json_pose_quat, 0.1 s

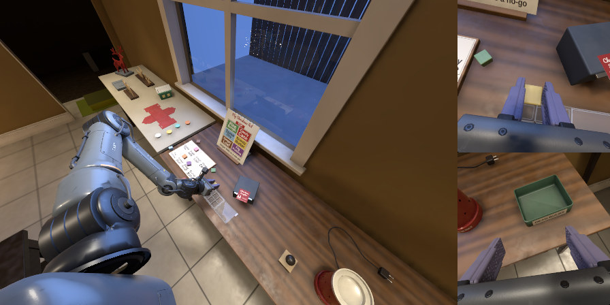R 371 -400 137, 71 -1 -71, -1 -100 0, 94. L 340 448 83, 69 14 -71, 20 -98 0, 28. Base. Head 59 51. Camera 199 66 842, 33 55 -77, 86 -51 0
{"right": {"position": [0.371, -0.400, 0.137], "rotation": [0.004, 0.924, -0.005, 0.382], "gripper": 0.094}, "left": {"position": [0.340, 0.448, 0.083], "rotation": [0.039, -0.919, -0.095, -0.381], "gripper": 0.028}, "base": [0.000, 0.000, 0.000], "head": [1.031, 0.882]}

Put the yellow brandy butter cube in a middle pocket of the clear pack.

{"right": {"position": [0.372, -0.400, 0.137]}, "left": {"position": [0.325, 0.416, 0.068], "rotation": [0.034, -0.920, -0.081, -0.381], "gripper": 0.025}}
